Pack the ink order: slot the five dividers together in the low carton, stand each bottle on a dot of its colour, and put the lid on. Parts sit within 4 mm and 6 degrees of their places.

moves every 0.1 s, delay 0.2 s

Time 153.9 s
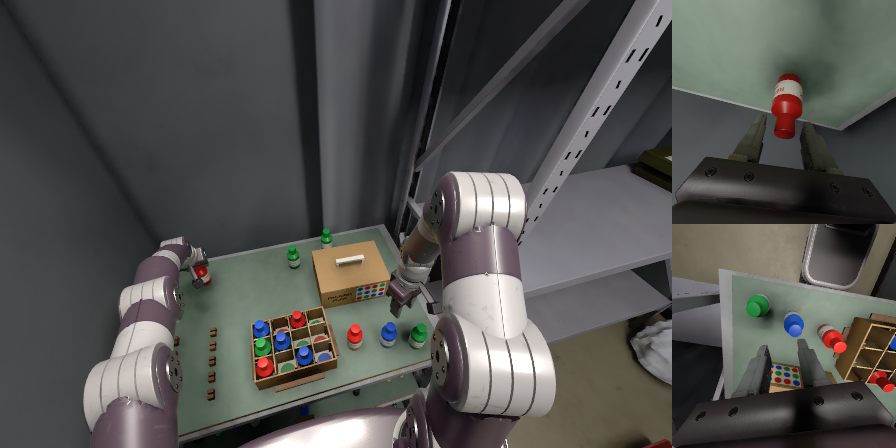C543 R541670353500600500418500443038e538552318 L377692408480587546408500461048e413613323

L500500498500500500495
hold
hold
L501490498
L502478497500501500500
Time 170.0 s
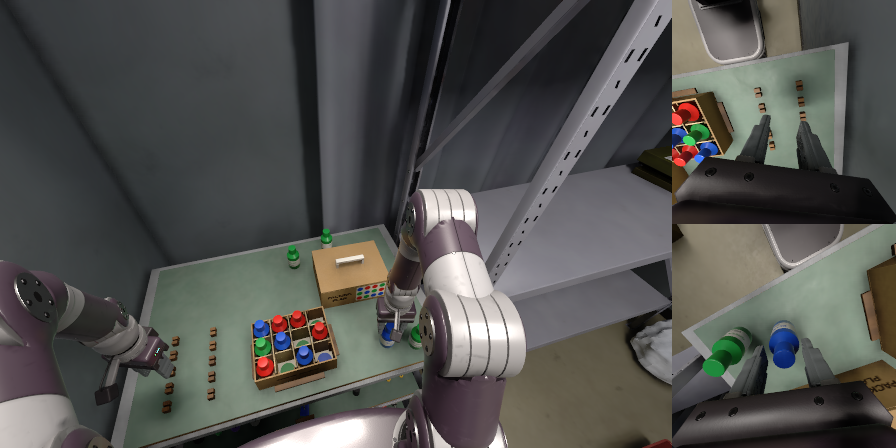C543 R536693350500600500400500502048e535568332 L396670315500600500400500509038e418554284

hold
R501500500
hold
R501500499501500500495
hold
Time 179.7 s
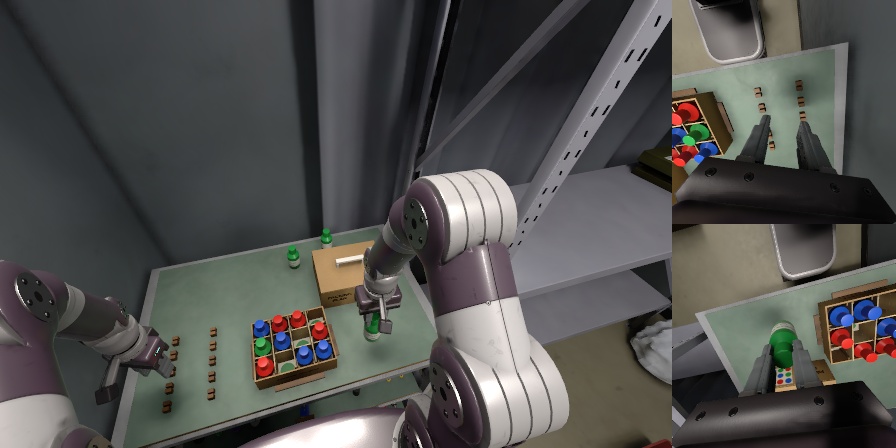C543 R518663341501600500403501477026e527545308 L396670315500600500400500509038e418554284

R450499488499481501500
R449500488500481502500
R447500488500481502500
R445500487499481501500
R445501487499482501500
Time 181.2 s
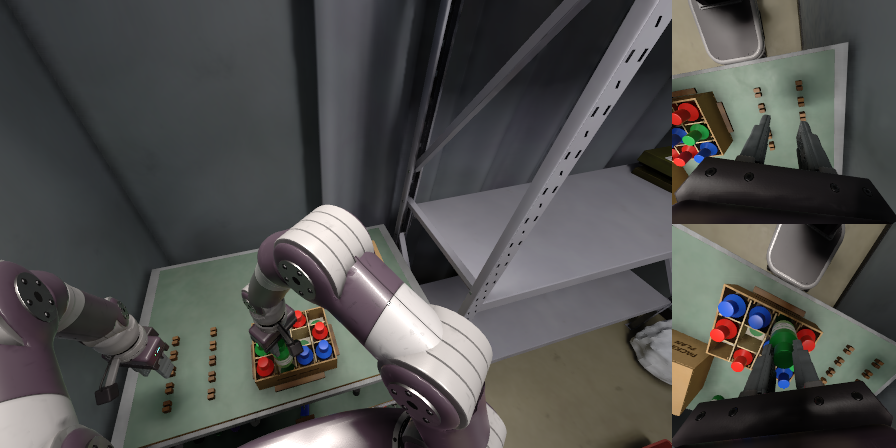C543 R463673330501600500438500422026e493558306 L396670315500600500400500509038e419554284

hold
hold
hold
R502499499
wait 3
R501501500
R501505500500501500500
R502511499
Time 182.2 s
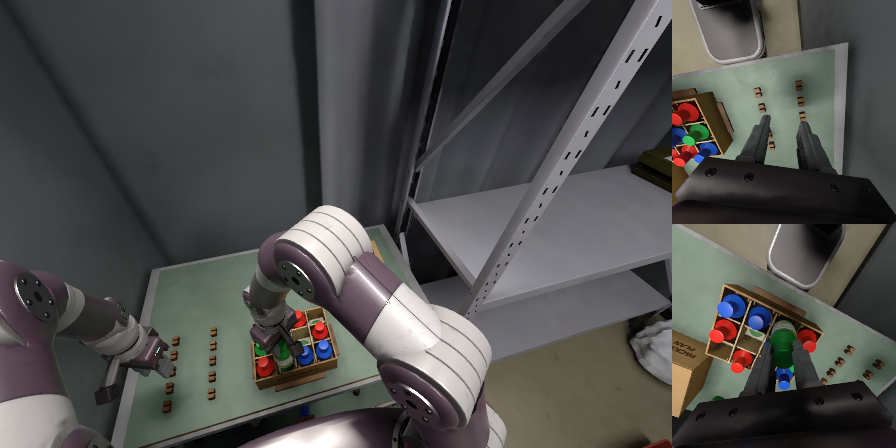C543 R463673330501600500438500422026e493557306 L396670315500600500400500509038e419554284

R502516499
R501524499
R501529499
R501529499
R502525499
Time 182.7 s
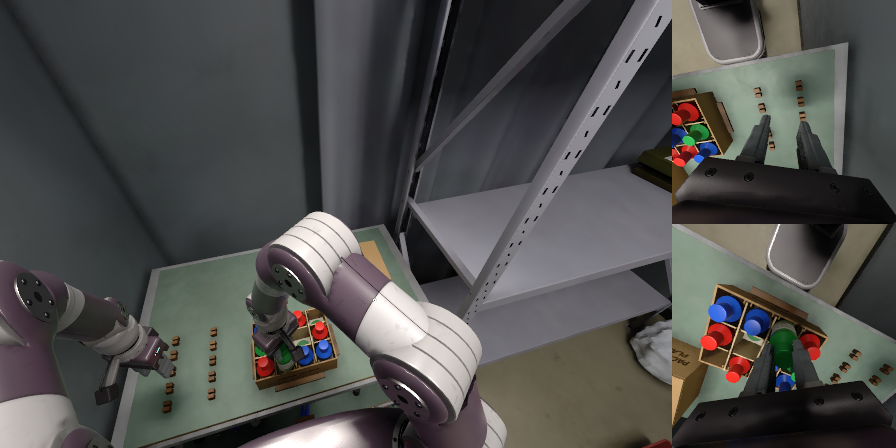C543 R464681330501600500437500422026e490563309 L396670315500600500400500509038e419554284

R502516500
R501508500
R501502499
hold
hold
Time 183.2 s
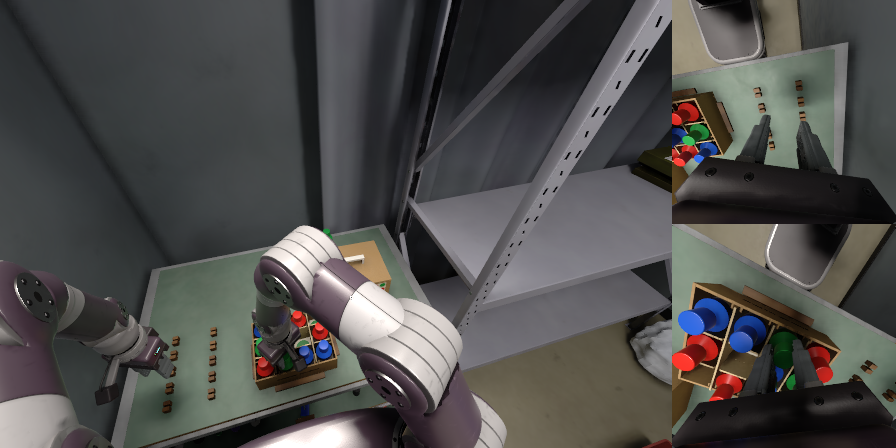C543 R464692331501600500437500422026e486571312 L396670315500600500400500509038e419554284

hold
R501502499500500500512
R501500499
R500491499501500502500
R500482500502500503500
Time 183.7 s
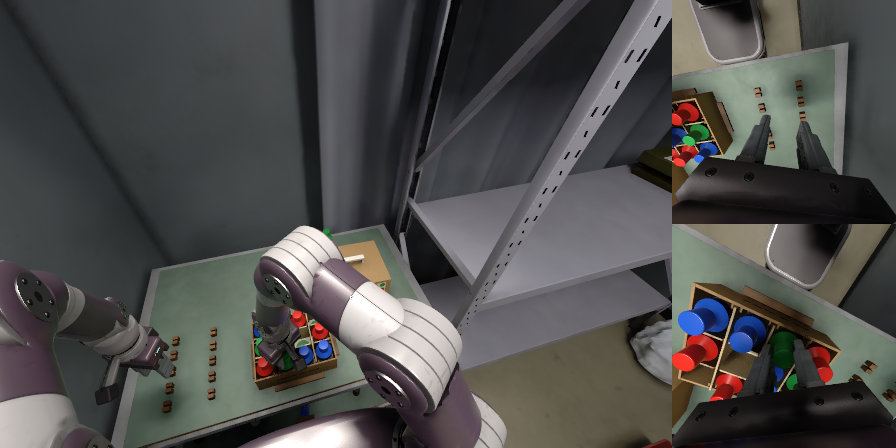C543 R464692331501600500437500422038e485571313 L396670315500600500400500509038e418554284

R501481503502501502500
R501484508502502502500
R499488521502504503500
R498491534503507504500
R498493546505509505500
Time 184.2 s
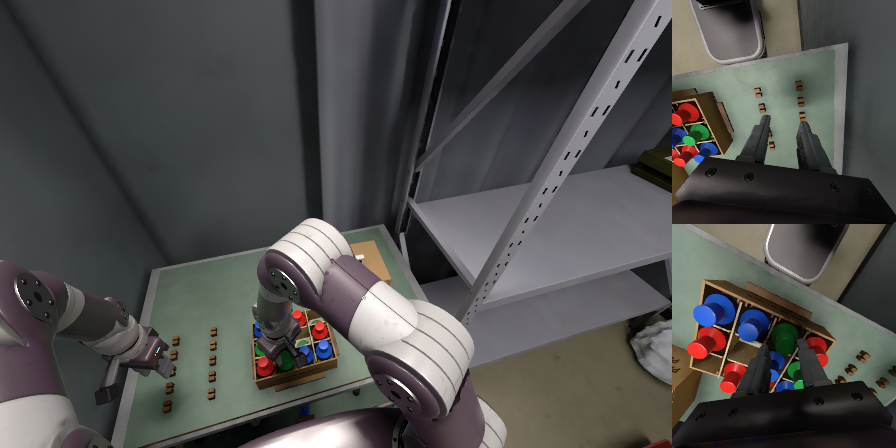C543 R463686332497600503436500423038e489566311 L396670315500600500400500509038e419554284

R498495552506510506510
R498496554506510506500
R498497555507509505500
R498498555507508505500
R498498555507508505500
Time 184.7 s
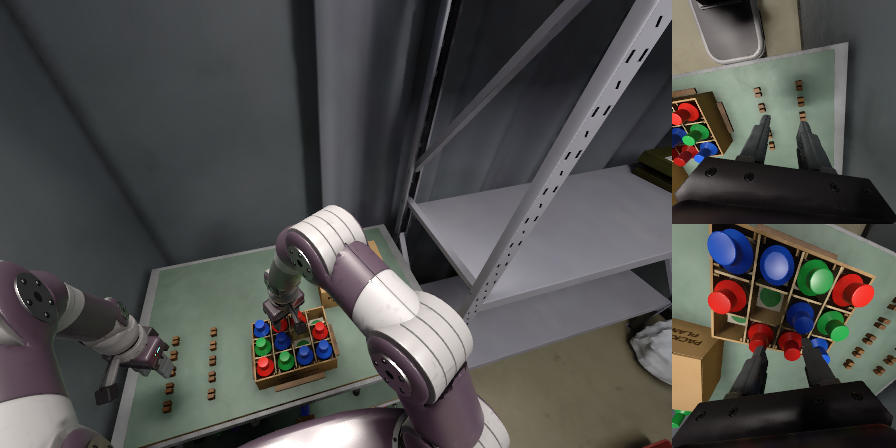C543 R462683357489599512425499434048e494568320 L396670315500600500400500509038e419554284

R498498555508507505500
R498498555508506505500
R498498556508506505500
R498498555508506505500
R498498555508505504500
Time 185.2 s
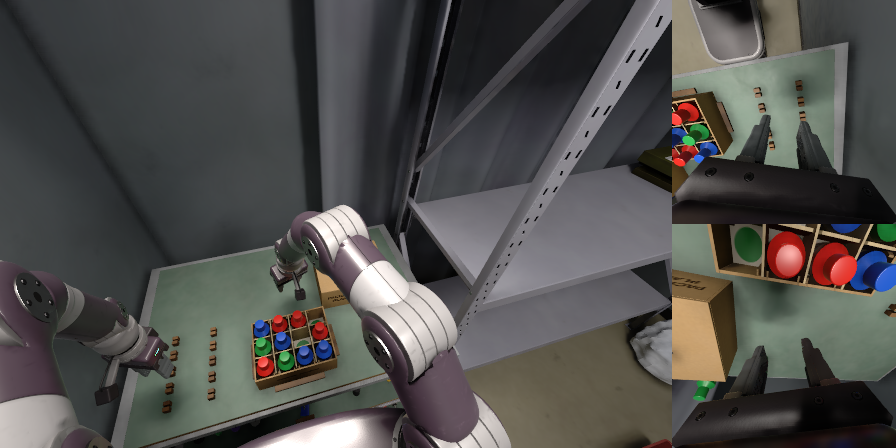C543 R461682386483595525416500445048e497577331 L396670315500600500400500509038e419554284

R497498555508505504500
R498498552508504504500
R498498546507504504500
R499498535506503503500
R500498522504502502500
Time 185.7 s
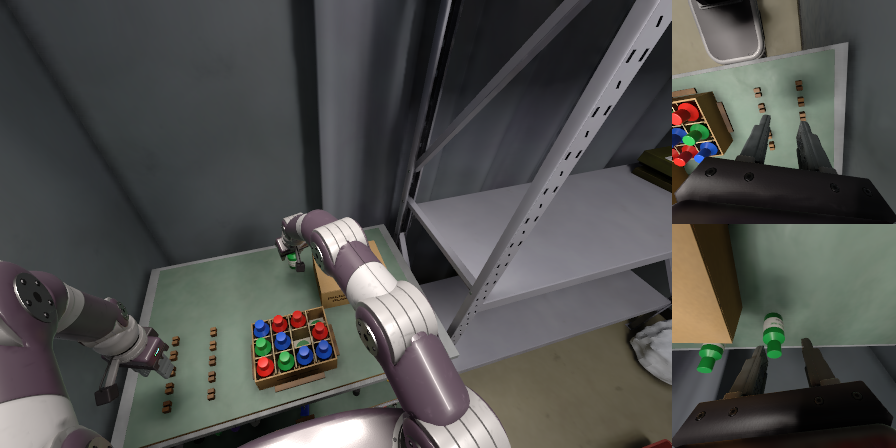C543 R459682416480590539412500453048e499594341 L396670314500600500400500509038e419554283

R500498510503501501500
hold
hold
hold
R500506499
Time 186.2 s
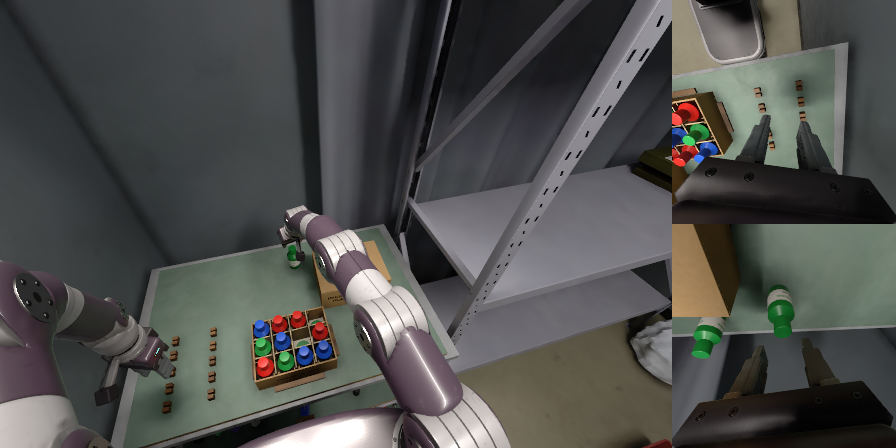C543 R459681427478587545410500456048e499603344 L396670314500600500400500509038e419554283

R501512499
R501516499
R501517499
R501515499
R501512499
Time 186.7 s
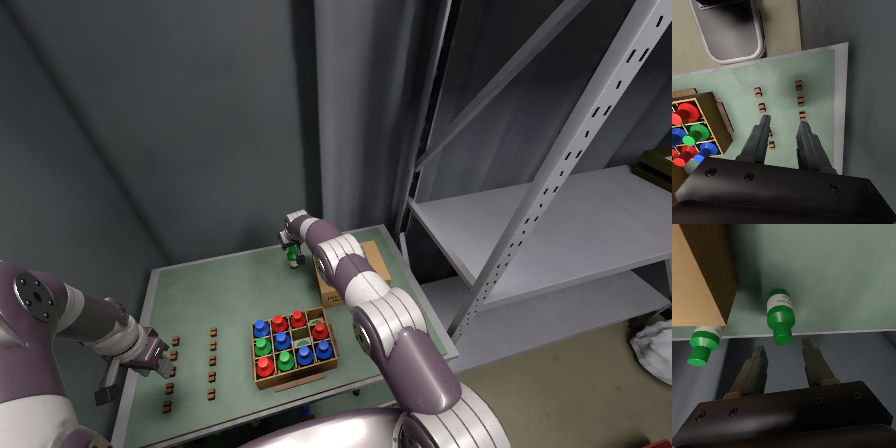C543 R459686427478587545410500456048e499607344 L396670314500600500400500509038e419554283

R501507499
R501501499
hold
R501499498500500501475
R501499499
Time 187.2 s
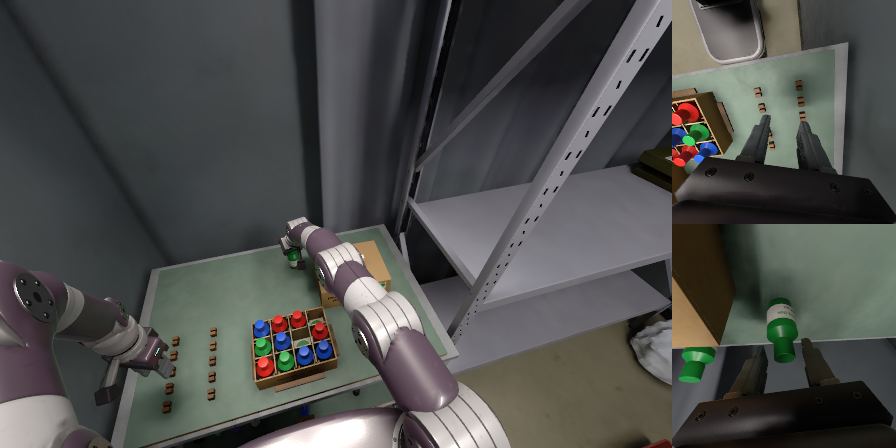C543 R459692427478587545410500456048e499613344 L396670314500600500400500509038e419554283

hold
R501499499500500500495
hold
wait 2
R501489498
R501477497
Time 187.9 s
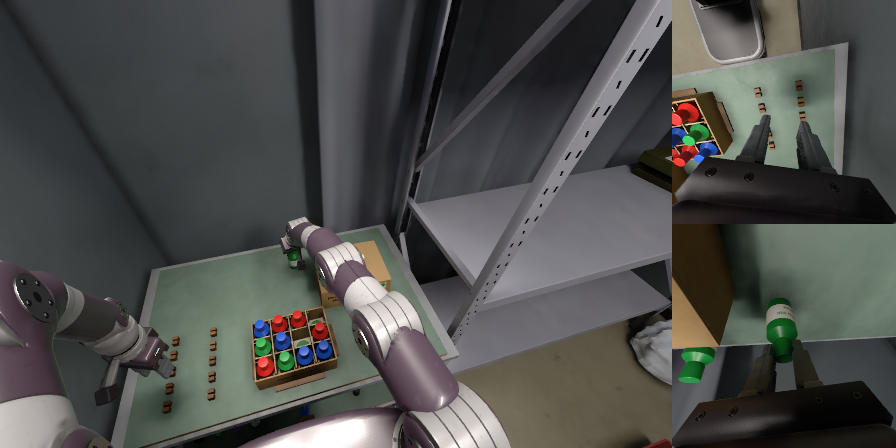C543 R459692427478587545410500456026e499613344 L396670314500600500400500509038e419554283

R502462492500499500500
R504453484
R507452473500499500500
R509458463500498500500
R510468454499497500500
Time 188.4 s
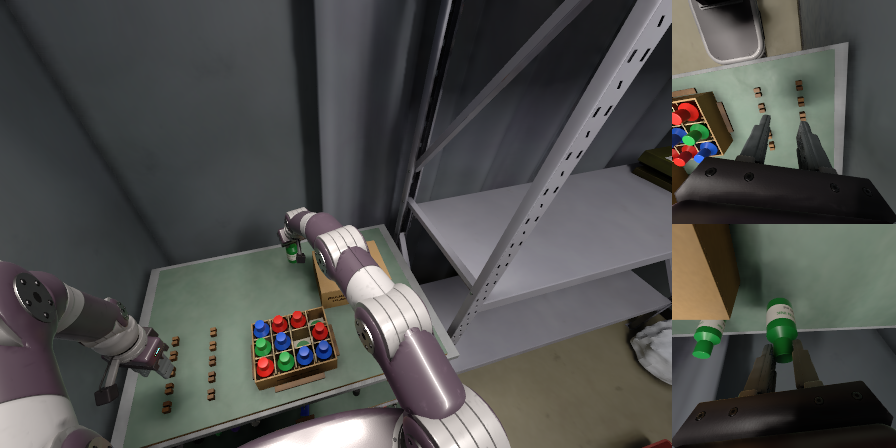C543 R459678424477586545411500455026e500596342 L396670314500600500400500509038e419554283

R511476448499497499500
R512485445499497499500
R512491443499496500500
R511496442499496500500
R512499443499496499500
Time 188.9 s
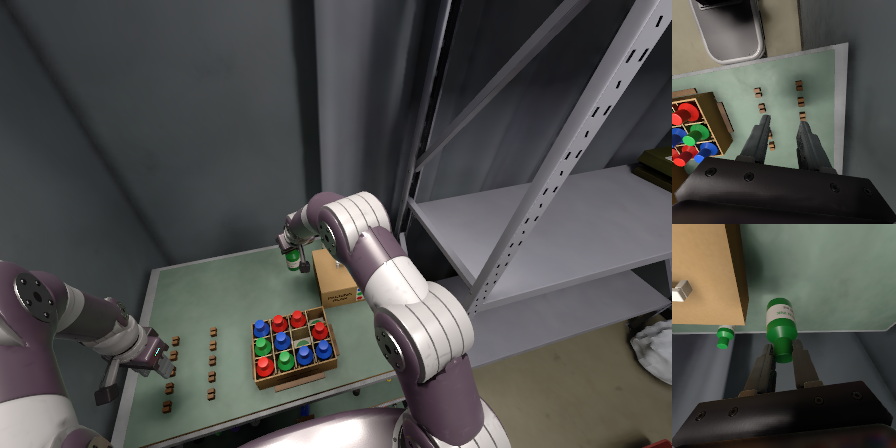C543 R464662400475586544413500451026e504567328 L396670314500600500400500509038e419554284

R512500443499495499500
R511500442499494500500
R510501442500494500500
R510502443499493500500
R508503453499494500500
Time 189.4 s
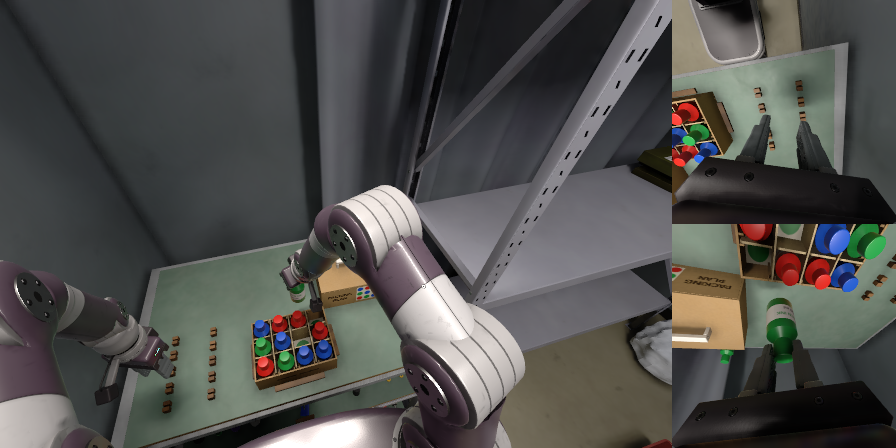C543 R470662370472586542417500444026e508555312 L396670315500600500400500509038e419554284

R506505465499495500500
R503509481
R501514492
R501517498
R501517499
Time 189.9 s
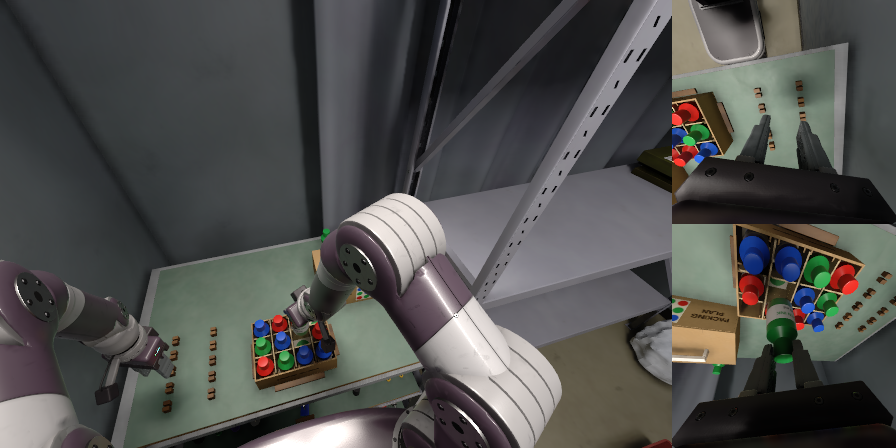C543 R473664349468587538423500436026e510551304 L396670315500600500400500509038e418554284

R501510499
hold
hold
hold
R500503498
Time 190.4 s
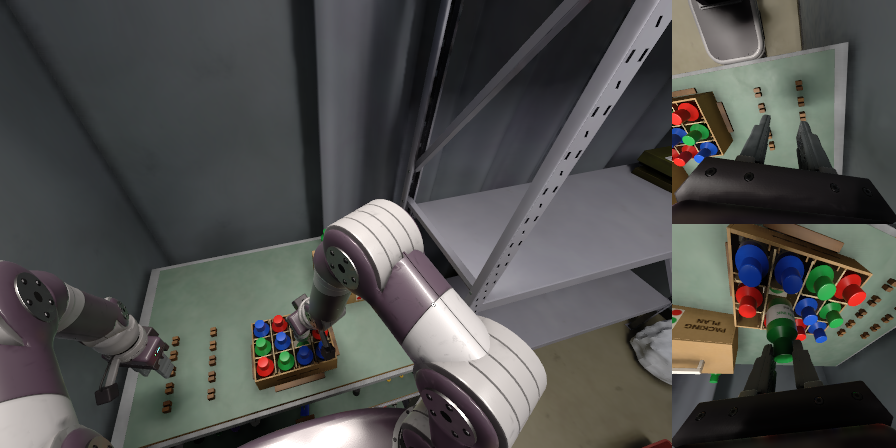C543 R473671348468587538423500436026e507556307 L396670315500600500400500509038e419554284

R499507498501499500500
R500512498
R501516498
R501523499
R501529499
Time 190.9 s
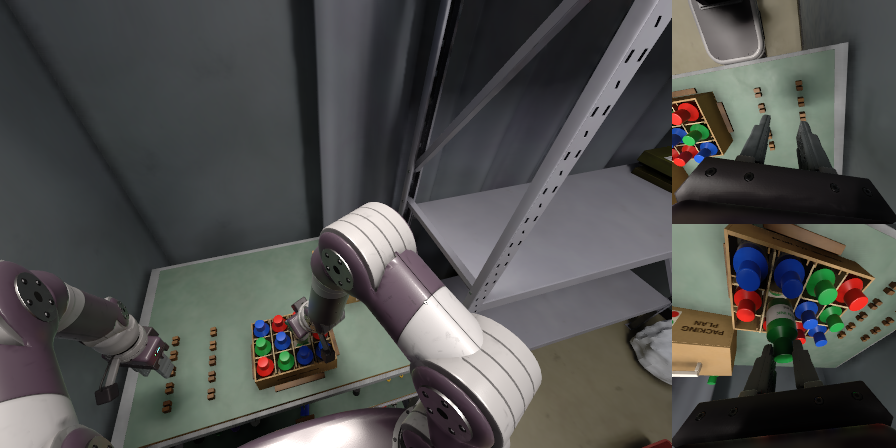C543 R473674348468587539424500436026e505558309 L396670315500600500400500509038e419554284

R501529499
R501525499
R501517498
R501509498
hold
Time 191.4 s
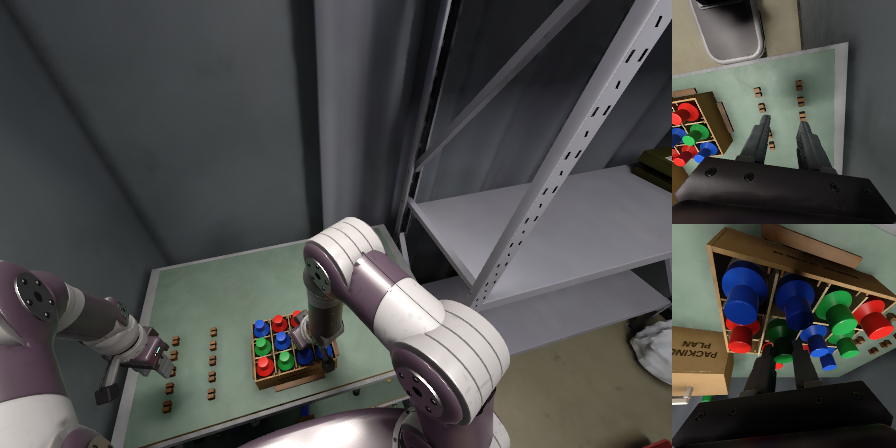C543 R473689348468586539424500436026e499571315 L396670315500600500400500509038e419554284

R502502499499500500500
R502502499
hold
R502502499499500499512
hold
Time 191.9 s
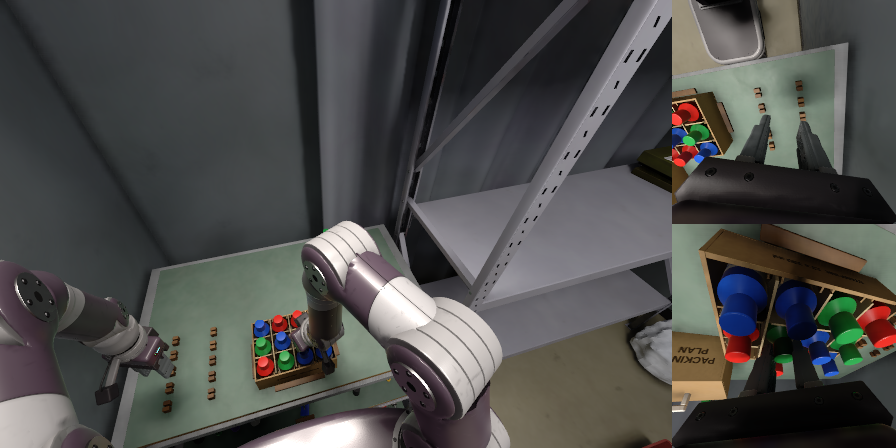C543 R472691348467586539424500436026e498573317 L396670315500600500400500509038e418554284

R501498500500500500500
R501488499
R501481499501500501500
R501482502501501501500
R502486509501502501500
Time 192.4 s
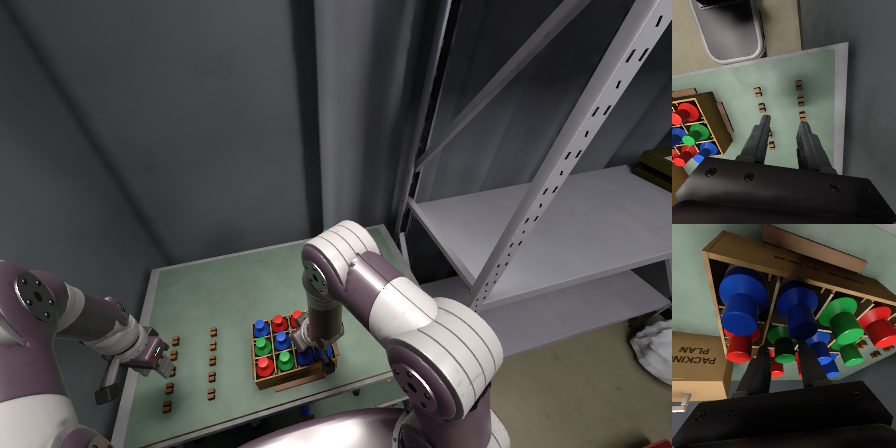C543 R473690348468587538424500436038e499571316 L396670315500600500400500509038e419554284

R505489525501505501500
R507492539501508501500
R509495549502510501500
R509496555502510501510
R510496556502510501500
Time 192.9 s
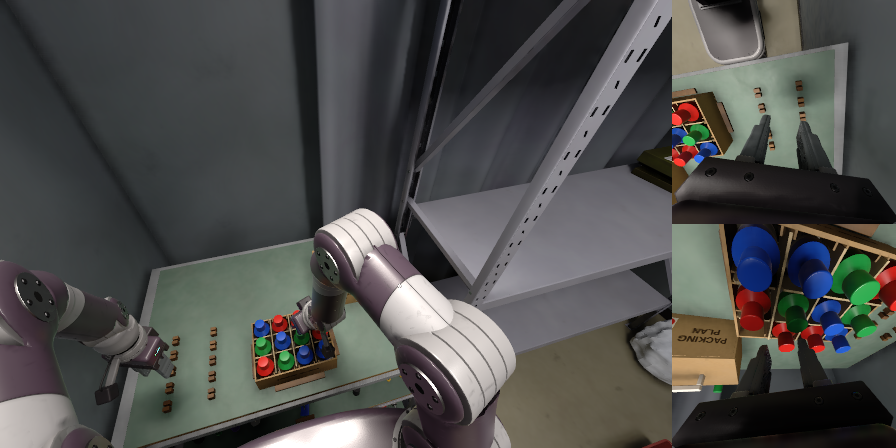C543 R474683358469585542419500441038e503567317 L396670315500600500400500509038e419554284

R510496556503509502500
R510497557504509502500
R510498557503508501500
R509498556503507501500
R510498557503506501500
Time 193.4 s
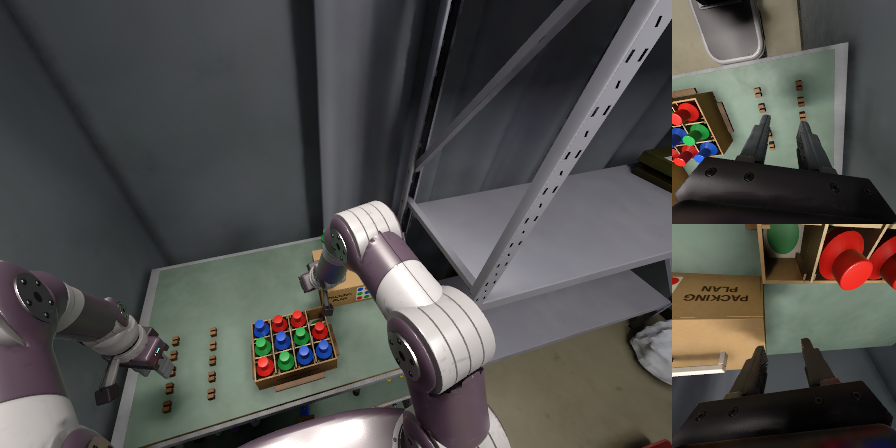C543 R479682388475583550410499456048e508573329 L396670315500600500400500509038e419554284

R510498557504506501500
R510498557504506501500e507532518 Le500500502
R510498556503505501500
R511498555503505501500
R509497554503504501500
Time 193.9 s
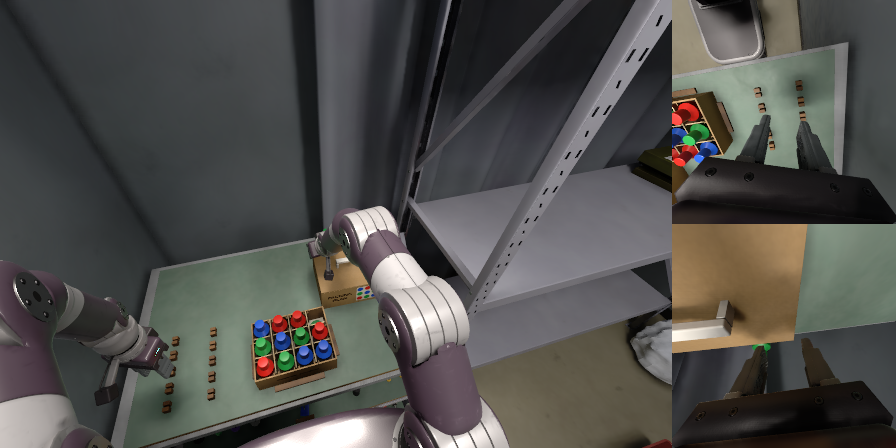C543 R484681419480580557406500467048e511585340 L396669315500600500400500509038e418553284

R508498550503504501500
R506499537503503501500
R505499523
R502498510
R501499502502500500500
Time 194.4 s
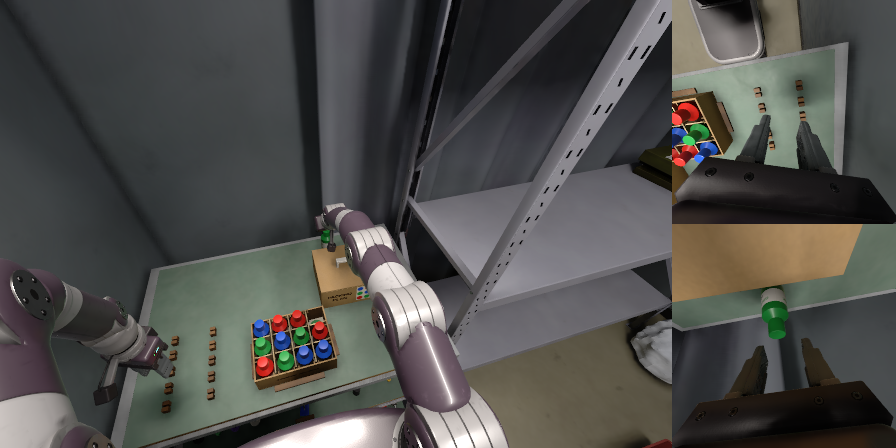C543 R488680446483578561403500474048e514607349 L396669314500600500400500509038e418553283

R500499499
hold
R500501498
R501506498
R502511498
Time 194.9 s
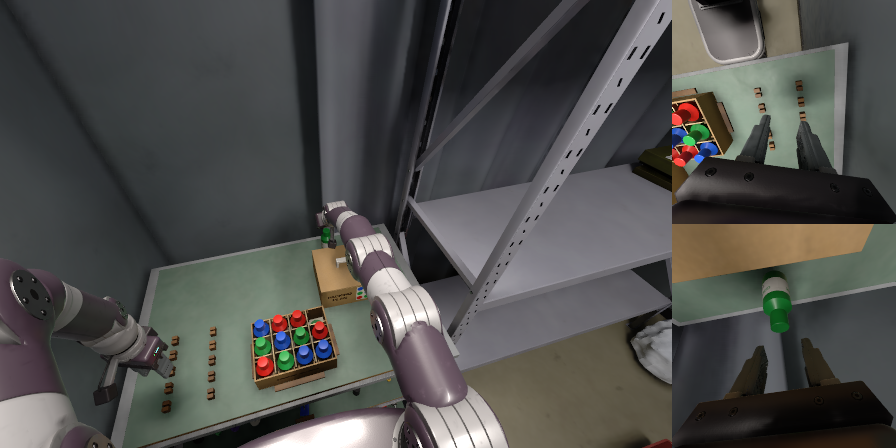C543 R489680449484577562403500474048e514611350 L396669314500600500400500509038e418553284

R502516498500501500500
R502517498
R501515499
R501512499
R501506498
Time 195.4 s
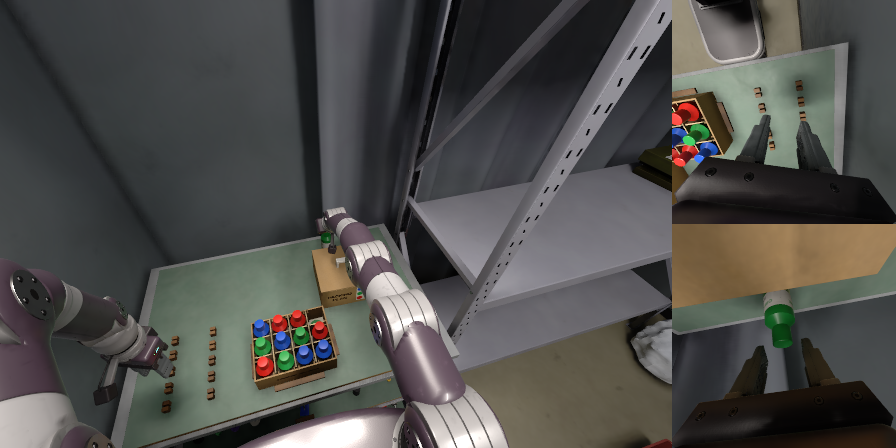C543 R489687449484577562403500475048e514617350 L396669314500600500400500509038e418553283

hold
hold
R501499498500500500475
hold
R500499499
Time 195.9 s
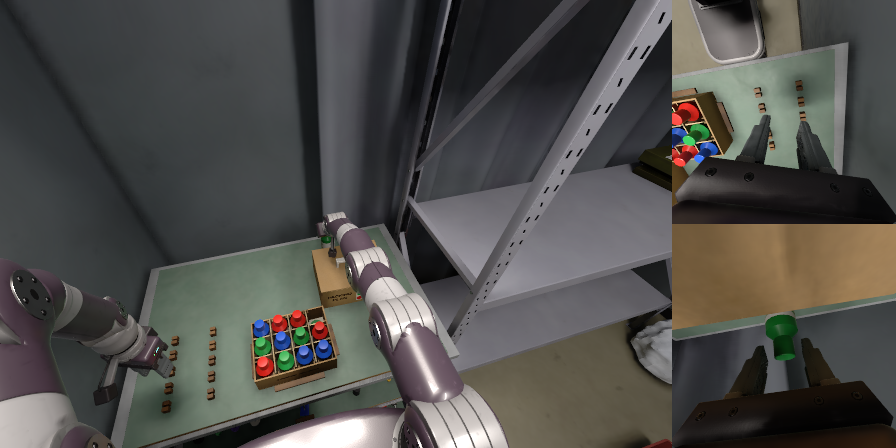C543 R489690449484577562403500475048e514621349 L396669314500600500400500509038e418553284

R500499499
hold
R501499498500500501495
hold
R501499498500500500500
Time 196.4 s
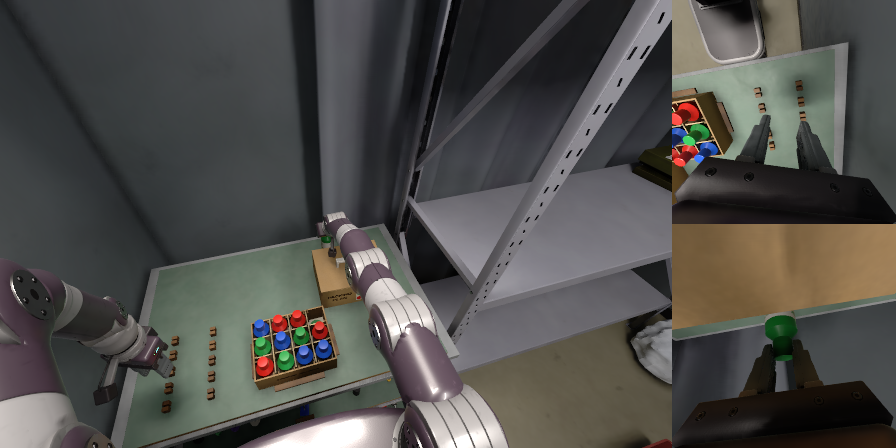C543 R489691449484577562403500475026e514622349 L396669314500600500400500509038e418553284

hold
hold
hold
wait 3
R501499497
hold
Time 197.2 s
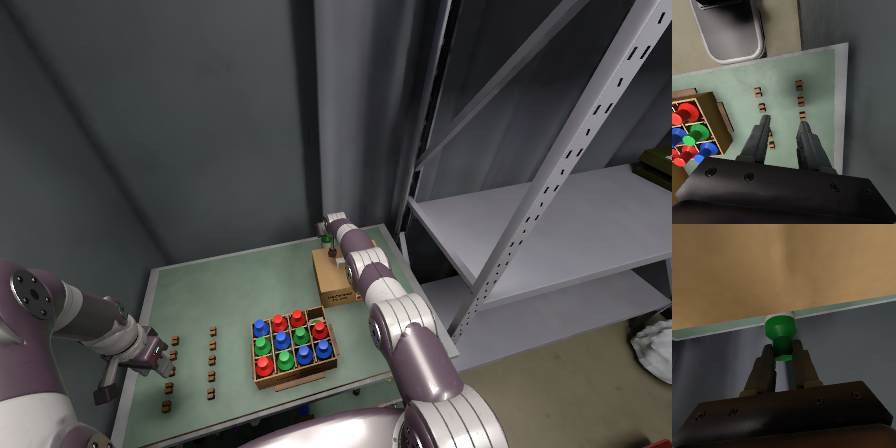C543 R489691449484577562403500475026e514622349 L396669314500600500400500509038e418553284

hold
hold
R500489498
R500478498
R500462495
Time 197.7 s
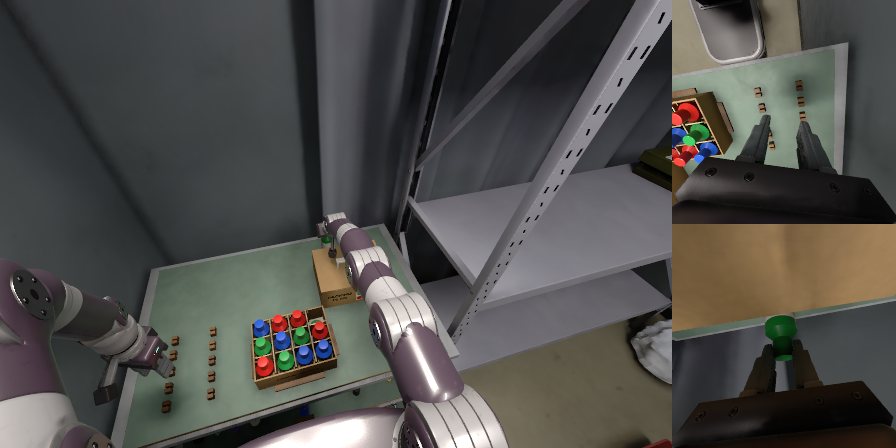C543 R489691448484577562403500475026e514621349 L396669314500600500400500509038e418553284

R500453490500499500500
R500449481
R499453471500498500500
R498465460500497500500
R497478451499497500500
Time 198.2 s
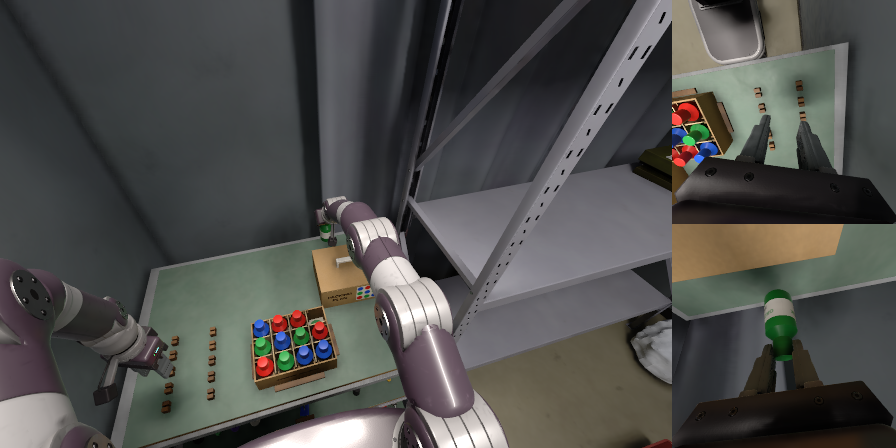C543 R489669442483576563403500474026e514597347 L396669314500600500400500509038e418553283

R496488446499497500500
R496495445499496500500
R496499444499496500500
R496500443499495500500e499474475
R495500443500495500500e498476477 Le500501500
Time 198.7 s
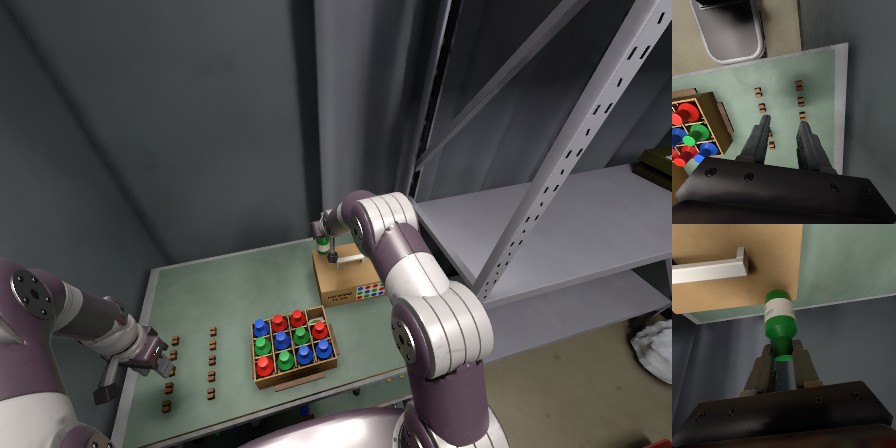C543 R487661416480576561405500468026e515572333 L396669314500600500400500509038e418553284

R495500443500495500500
R495502444499494500500
R495502444499493500500
R496504444499493500500
R496506448500493500500
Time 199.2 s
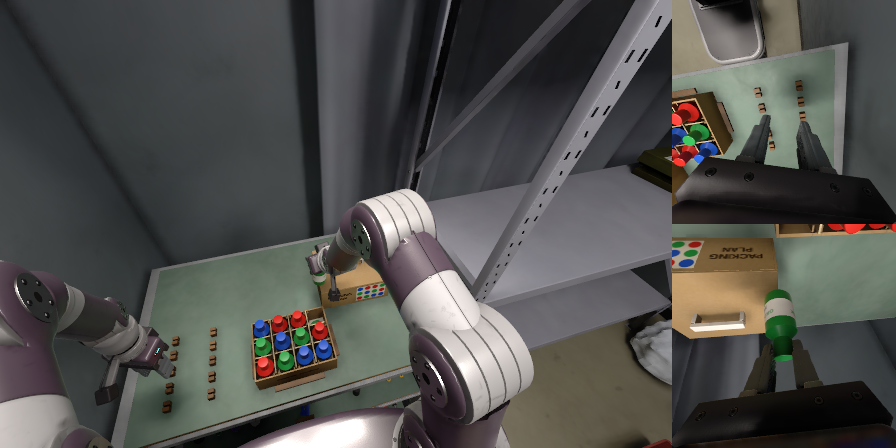C543 R484662386474576559409500459026e514560319 L396670315500600500400500509038e419554284

R496509459500494501500
R498511472500495501500
R499513485
R500514494
R500509499
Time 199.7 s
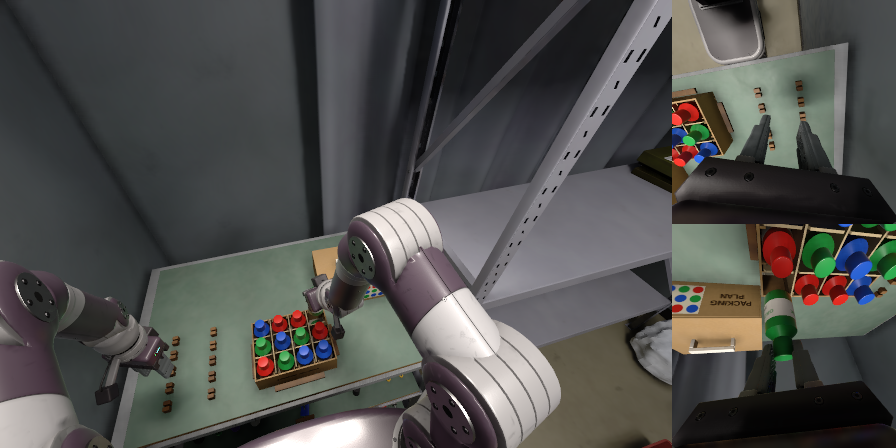C543 R482667365468576556413500450026e513558311 L396670315500600500400500509038e418554284

hold
hold
R501498498500500500500
R501499499
R501502499
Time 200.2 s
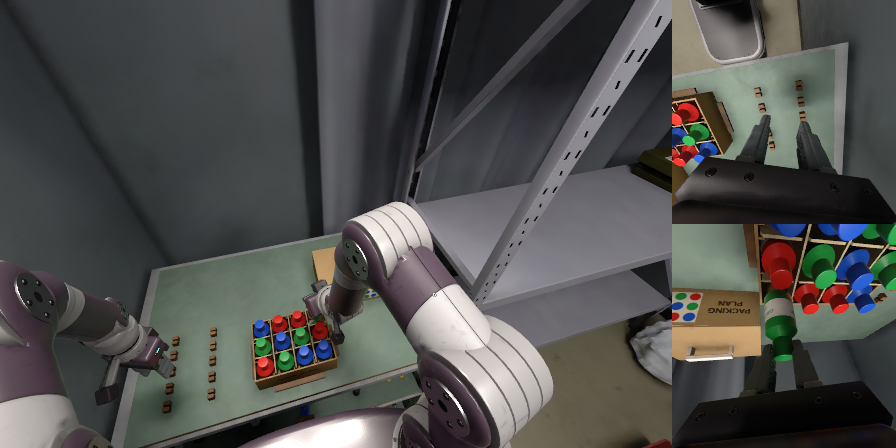C543 R482671364468576556413500450026e512561313 L396670315500600500400500509038e419554284

R501506498
R501511498
R501516499
R501524499
R501529499
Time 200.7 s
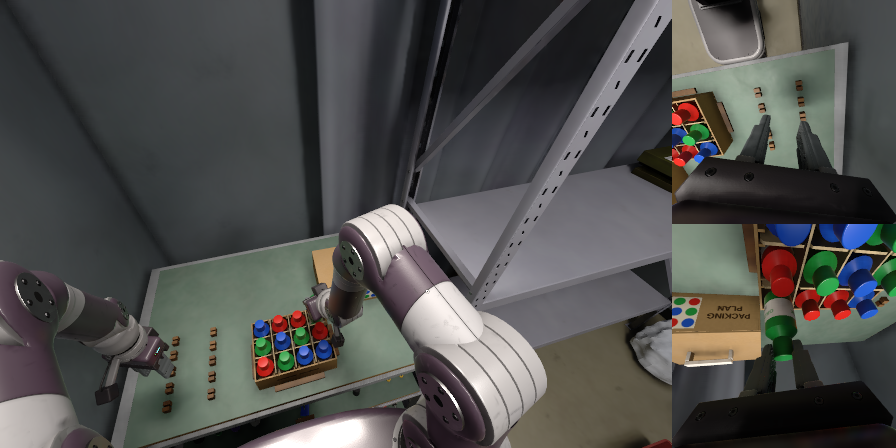C543 R482675364468576556413500450026e511563314 L396670315500600500400500509038e418554284

R501529498
R501525498
R502517498
R502508498
R501503499
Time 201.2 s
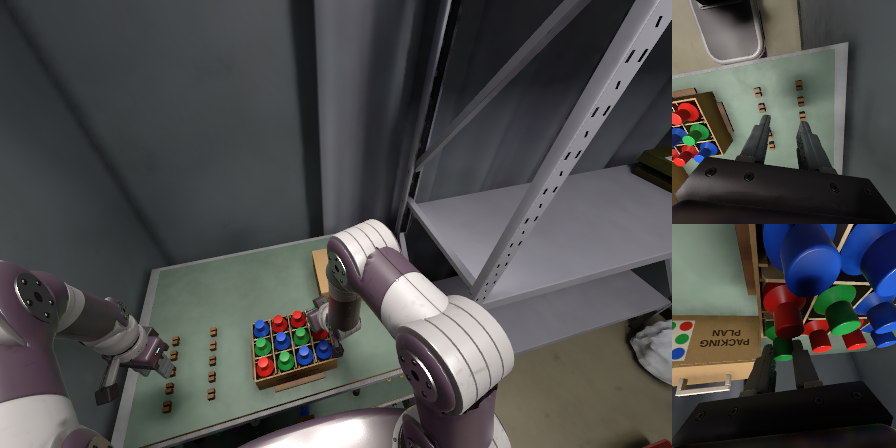C543 R482689364468577556413500450026e507576321 L396670315500600500400500509038e419554284

hold
hold
hold
R501500499499500500512
R501498499500499499500
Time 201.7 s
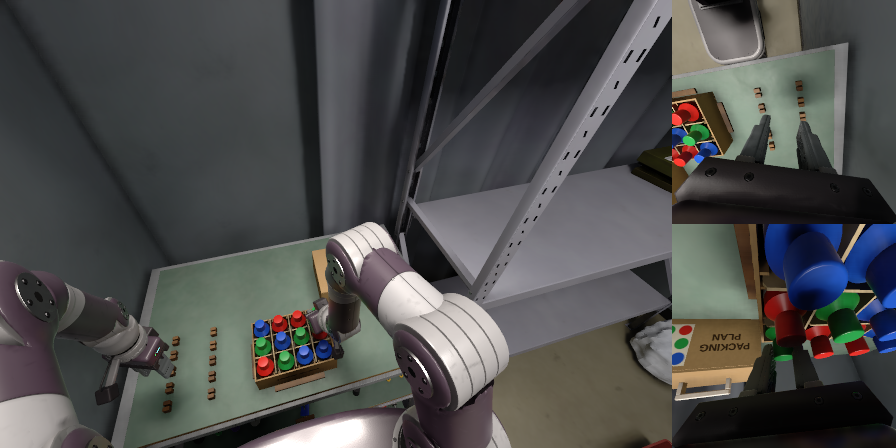C543 R482690364468576556413500450026e506578322 L396670315500600500400500509038e418554284

R501491499501495497500
R501482499502490495500
R501476499502487492500
R502474500503485491500
R504472503503485491500
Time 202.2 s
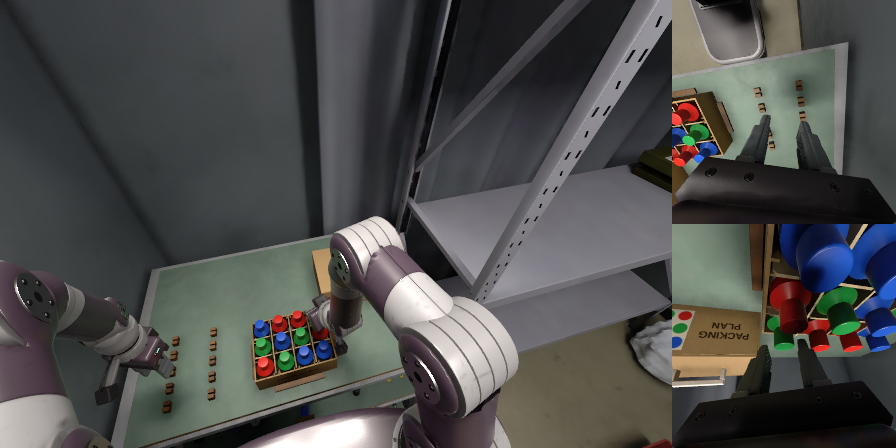C543 R482686364467577554419506441038e508574321 L396670315500600500400500509038e419554284

R507473506503485490500
R511475512504485490500
R517477518504485489493
R521483524504486489500
R524490527504486489500
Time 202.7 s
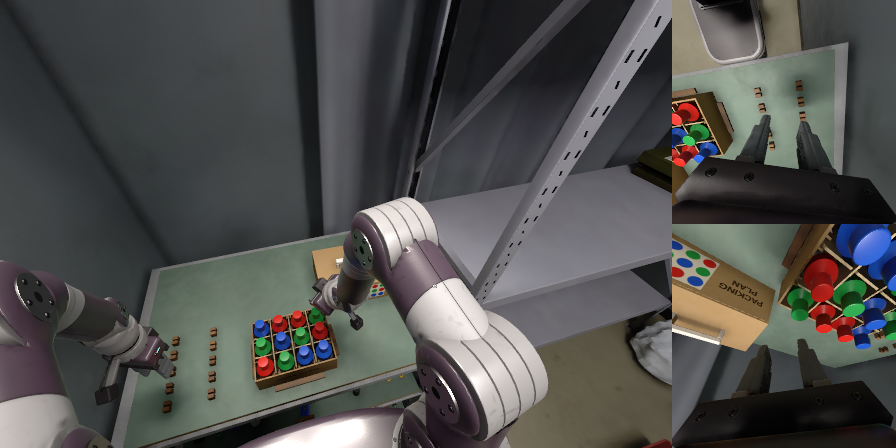C543 R486672368466580549442523422035e514562316 L396670315500600500400500509038e419554284

R526496528504486489500
R526498528504486489500
R526499527504485490500
R525500528504485491500
R524501528504485491500
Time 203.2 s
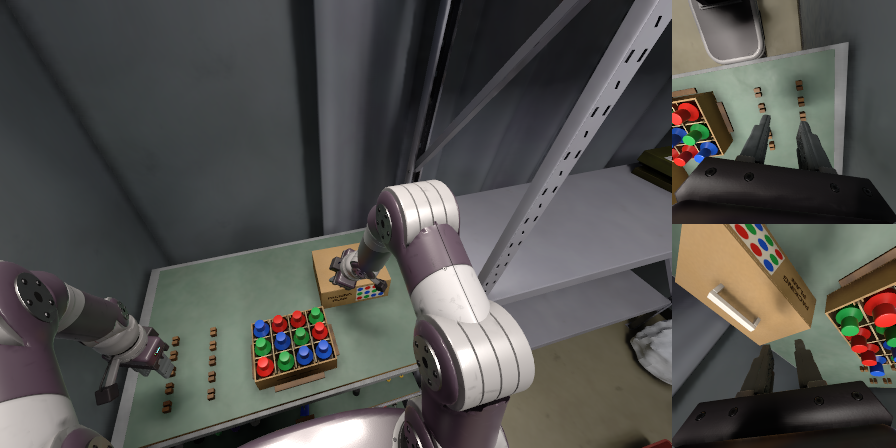C543 R499668382470584546471538412031e522559322 L396670315500600500400500509038e418554284

R523501528504484491500
R521503527504484491500
R518506525504484492500
R511508520503486494500
R504509513502489496500
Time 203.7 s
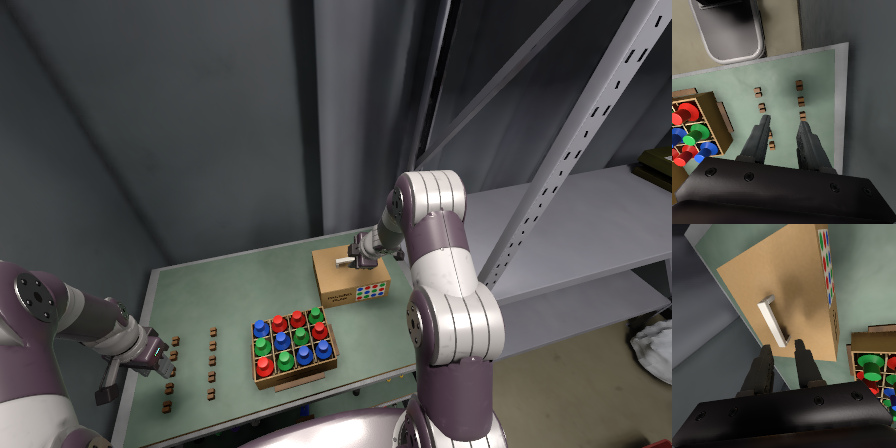C543 R511670397471586542505545411031e529562334 L396670315500600500400500509038e418554284

R501505506502494498500
R500501501
hold
hold
hold
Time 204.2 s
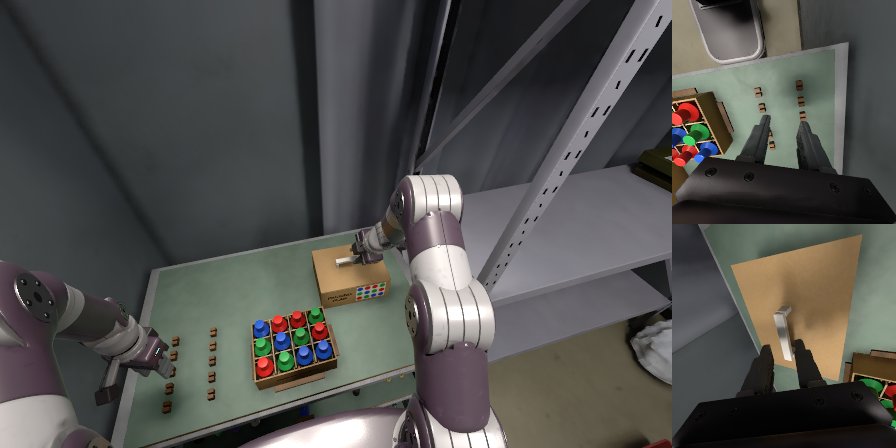C543 R513673403469586540519547414031e532567339 L396670314500600500400500509038e418554284

hold
R500499499
R499499500
hold
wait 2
R495500491497500500507
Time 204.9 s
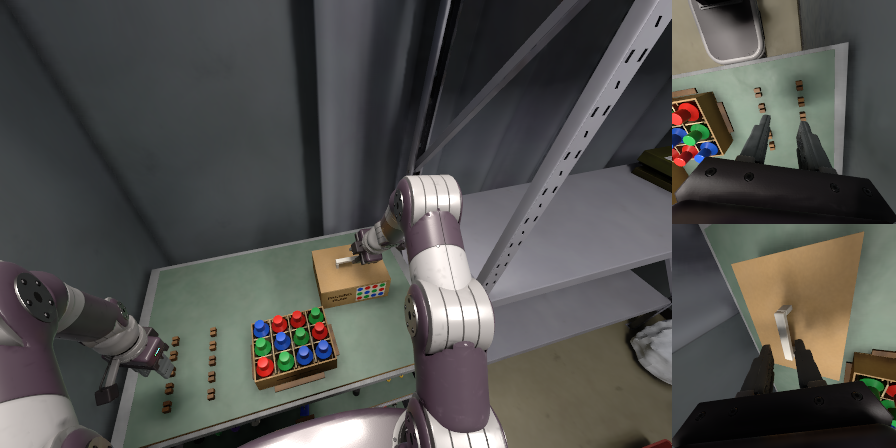C543 R513673403470586541519547414031e532567339 L396670315500600500400500509038e418554284

R489502483494500500500
R480503473491499500500
R474505464488499501500
R470506458486499500500
R469507456485498499500
